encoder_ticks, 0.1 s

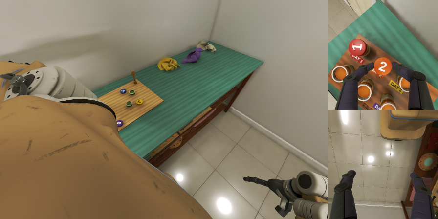R joints 20 -5 -6 83 -13 -103 -69, 407 -200 -23, 0 0 -100, 0 100 0, 126, tips 0 -74 146, 0 74 147. L joints 107 109 94 36 53 8 -13, -311 766 78, -27 24 -93, 66 75 0, 35, tips 0 26 145, 0 -26 146. Torso joints 533. Base. Head 48 51. Camera 67 59 597, 42 47 -78, 74 -67 0
2273,1988,1980,2990,1894,880,1258,126,0,-74,146,0,74,147,3265,3294,3119,2454,2647,2143,1904,35,0,26,145,0,-26,146,533,0,0,2048,2594,2628

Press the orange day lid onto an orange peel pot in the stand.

2273,1988,1978,2991,1895,879,1260,126,0,-74,146,0,74,147,3285,3309,3123,2429,2631,2161,1903,21,0,6,139,0,2,135,533,0,0,2048,2593,2628
